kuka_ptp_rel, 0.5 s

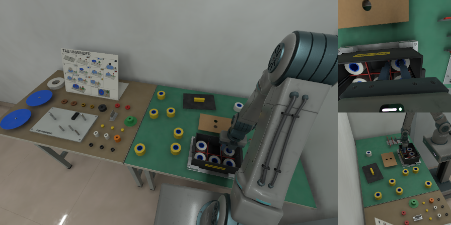R joints 10 32 -1 135 2 13 -9, 407 -64 859, 1 0 -100, -6 -100 0, 27. Torso joints 563. Base. Camera 0 163 1570, 64 11 -76, 17 -99 0

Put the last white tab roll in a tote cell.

PTP_REL {A1 -0.59, A2 -11.11, A3 -0.96, A4 -4.86, A5 -0.75, A6 16.00, A7 0.52}
